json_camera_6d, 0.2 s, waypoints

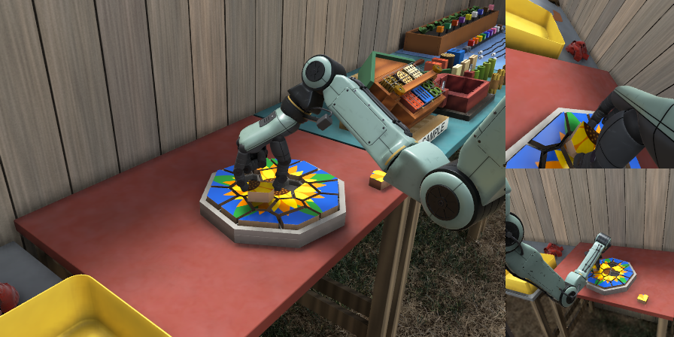R 16 32 1024, -1 88 47, -100 1 -4, 31, tips 19 21 149, 20 89 150, 8 54 76, -14 52 67. Base. Camera 606, 0 -88 -47
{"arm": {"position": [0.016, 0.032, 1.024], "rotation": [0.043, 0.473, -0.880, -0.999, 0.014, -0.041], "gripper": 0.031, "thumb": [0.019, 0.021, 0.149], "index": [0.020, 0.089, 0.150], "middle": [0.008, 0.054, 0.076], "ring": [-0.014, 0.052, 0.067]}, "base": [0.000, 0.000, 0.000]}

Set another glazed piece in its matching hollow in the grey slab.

{"arm": {"position": [0.032, 0.022, 1.044], "rotation": [0.270, 0.454, -0.849, -0.963, 0.126, -0.239], "gripper": 0.016, "thumb": [0.021, 0.040, 0.146], "index": [0.022, 0.070, 0.147], "middle": [0.008, 0.053, 0.076], "ring": [-0.014, 0.052, 0.067]}, "base": [0.000, 0.000, 0.000]}
